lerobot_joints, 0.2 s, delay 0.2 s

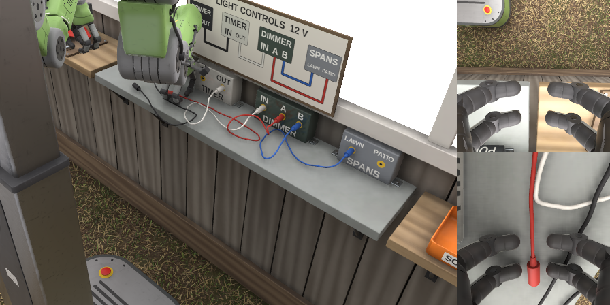R joints -36 11 35 45 150 108 -15, 466 112 -1, -2 8 -100, -96 -29 0, 26, tips 18 -21 130, 18 21 130, -18 21 131, -18 -21 131. L joints 38 -15 38 95 108 161 -20, 351 410 90, 0 0 -100, 0 100 0, 27, tips 18 21 131, 18 -21 131, -18 -21 131, -18 21 131. Torso joints 750. Base. Camera -416 -766 760, 63 48 -61, 64 -76 7
{"right_j1.pos": -36.5, "right_j2.pos": 11.3, "right_j3.pos": 34.9, "right_j4.pos": 44.7, "right_j5.pos": 149.8, "right_j6.pos": 108.1, "right_j7.pos": -15.0, "right_grip.pos": 21, "right_thumb_x.pos": 18.4, "right_thumb_y.pos": -21.0, "right_thumb_z.pos": 130.3, "right_index_x.pos": 18.4, "right_index_y.pos": 21.0, "right_index_z.pos": 130.0, "right_middle_x.pos": -18.4, "right_middle_y.pos": 21.2, "right_middle_z.pos": 130.7, "right_ring_x.pos": -18.4, "right_ring_y.pos": -21.4, "right_ring_z.pos": 130.5, "left_j1.pos": 38.1, "left_j2.pos": -15.0, "left_j3.pos": 37.8, "left_j4.pos": 94.7, "left_j5.pos": 108.1, "left_j6.pos": 161.5, "left_j7.pos": -19.9, "left_grip.pos": 21, "left_thumb_x.pos": 18.4, "left_thumb_y.pos": 21.3, "left_thumb_z.pos": 130.9, "left_index_x.pos": 18.4, "left_index_y.pos": -21.3, "left_index_z.pos": 130.9, "left_middle_x.pos": -18.4, "left_middle_y.pos": -21.0, "left_middle_z.pos": 130.6, "left_ring_x.pos": -18.4, "left_ring_y.pos": 21.0, "left_ring_z.pos": 130.6, "t1.pos": 750.2, "forward.pos": 0.0, "left.pos": 0.0, "turn_left.pos": 0.0}

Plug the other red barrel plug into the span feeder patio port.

{"right_j1.pos": -36.4, "right_j2.pos": 11.3, "right_j3.pos": 34.8, "right_j4.pos": 44.7, "right_j5.pos": 149.9, "right_j6.pos": 108.0, "right_j7.pos": -14.9, "right_grip.pos": 11, "right_thumb_x.pos": 18.4, "right_thumb_y.pos": -15.3, "right_thumb_z.pos": 130.2, "right_index_x.pos": 18.4, "right_index_y.pos": 14.2, "right_index_z.pos": 130.9, "right_middle_x.pos": -18.4, "right_middle_y.pos": 12.6, "right_middle_z.pos": 130.7, "right_ring_x.pos": -18.4, "right_ring_y.pos": -12.8, "right_ring_z.pos": 130.6, "left_j1.pos": 38.0, "left_j2.pos": -15.0, "left_j3.pos": 37.8, "left_j4.pos": 94.7, "left_j5.pos": 108.1, "left_j6.pos": 161.5, "left_j7.pos": -19.9, "left_grip.pos": 21, "left_thumb_x.pos": 18.4, "left_thumb_y.pos": 21.4, "left_thumb_z.pos": 131.2, "left_index_x.pos": 18.4, "left_index_y.pos": -21.3, "left_index_z.pos": 131.3, "left_middle_x.pos": -18.4, "left_middle_y.pos": -21.5, "left_middle_z.pos": 131.0, "left_ring_x.pos": -18.4, "left_ring_y.pos": 21.6, "left_ring_z.pos": 131.0, "t1.pos": 750.2, "forward.pos": 0.1, "left.pos": 0.0, "turn_left.pos": 0.0}
